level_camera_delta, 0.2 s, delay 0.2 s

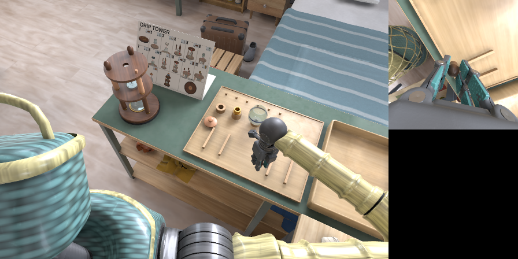R 238 937 452, 1 100 0, 94 -1 34, 24. Camera 1065, -2 84 55, 100 2 0

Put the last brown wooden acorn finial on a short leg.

R459465527500500501476
